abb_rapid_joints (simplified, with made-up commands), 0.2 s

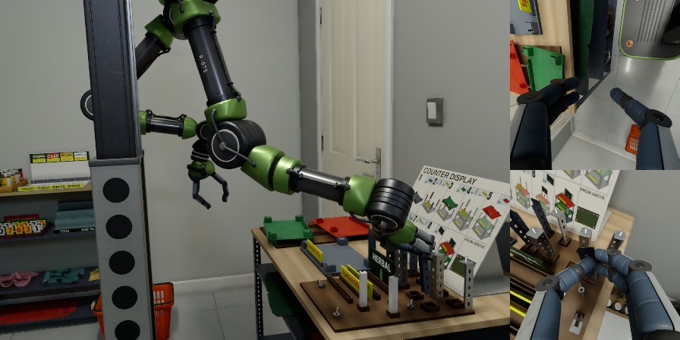R joints 40 10 68 52 -97 -5, 552 -379 146, 77 26 -58, 44 -88 20, 0, tips 0 -8 144, 12 7 146, -12 7 146. L joints -2 -52 132 0 -99 -2, 156 215 170, 37 -4 -93, -93 6 -37, 42, tips 0 30 146, 12 -29 147, -12 -29 147. Torso joints 818. Base. Camera 15 -1232 474, 19 97 -14, 98 -19 -3
T_ROB_R: MoveAbsJ [40.0,10.2,67.8,51.9,-97.1,-4.7], v10, fine, tool0;
T_ROB_R: g_MoveTo 0.0;
T_ROB_R: Set_thumb [0.0,-8.5,144.1];
T_ROB_R: Set_index [11.5,6.8,145.7];
T_ROB_R: Set_middle [-11.5,6.7,146.0];
T_ROB_L: MoveAbsJ [-1.8,-51.9,132.0,0.0,-98.5,-2.1], v10, fine, tool0;
T_ROB_L: g_MoveTo 41.6;
T_ROB_L: Set_thumb [0.0,29.9,145.7];
T_ROB_L: Set_index [11.5,-28.9,146.7];
T_ROB_L: Set_middle [-11.5,-28.9,146.7];
Set_torso [818.2];
Set_base [0.0,0.0,0.0];

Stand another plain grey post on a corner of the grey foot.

T_ROB_R: MoveAbsJ [37.5,12.8,67.9,35.0,-107.8,-24.8], v400, fine, tool0;
T_ROB_R: g_MoveTo 0.3;
T_ROB_R: Set_thumb [0.0,2.0,139.1];
T_ROB_R: Set_index [11.5,-0.7,142.3];
T_ROB_R: Set_middle [-11.5,-2.1,141.7];
T_ROB_L: MoveAbsJ [-1.7,-51.9,132.0,0.0,-98.5,-2.3], v10, fine, tool0;
T_ROB_L: g_MoveTo 42.1;
T_ROB_L: Set_thumb [0.0,30.2,146.0];
T_ROB_L: Set_index [11.5,-29.2,146.8];
T_ROB_L: Set_middle [-11.5,-29.2,146.8];
Set_base [0.1,0.1,0.0];
